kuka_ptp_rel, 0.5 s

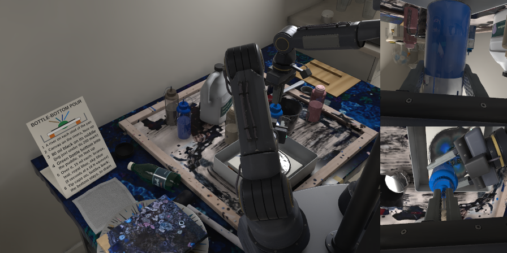R joints -28 36 2 85 -20 70 8, 469 -27 1090, 0 0 -100, -51 86 0, 7. L joints -21 55 -3 129 -8 -67 -17, 478 -34 979, 79 -54 -30, 56 83 0, 56. Torso joints 580. Base. Camera -463 538 1854, 74 -20 -64, -27 -96 0

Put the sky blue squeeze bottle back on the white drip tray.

R: PTP_REL {A1 -0.19, A2 -0.32, A3 0.04, A4 -0.55, A5 0.04, A6 0.92, A7 -0.07}
R: GRIP(0.0)
L: GRIP(50.2)
